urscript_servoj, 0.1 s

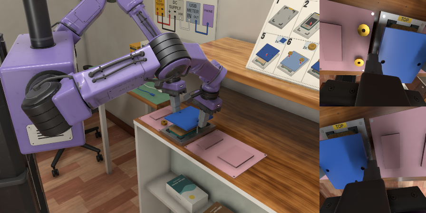R joints 112 -1 44 68 -19 -67 36, 550 17 69, -7 15 -99, 42 -89 -16, 0. L joints 137 12 19 109 -19 -34 64, 489 147 67, 7 -15 -99, 42 -89 17, 0. Torso joints 700. Base. Camera 154 -894 654, 22 86 -46, 97 -26 -2
servoj([1.9471, -0.0097, 0.7610, 1.1939, -0.3236, -1.1729, 0.6264]) # right
rq_move(255) # right
servoj([2.3880, 0.2070, 0.3293, 1.8939, -0.3373, -0.5889, 1.1123]) # left
rq_move(255) # left
set_torso([0.700])
set_base([0.000, 0.000, 0.0000])

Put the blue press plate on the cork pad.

servoj([1.9418, -0.0136, 0.7638, 1.1972, -0.3232, -1.1585, 0.6263]) # right
servoj([2.3856, 0.2121, 0.3279, 1.8975, -0.3406, -0.5787, 1.1063]) # left
rq_move(254) # left
set_base([0.000, 0.000, 0.0001])
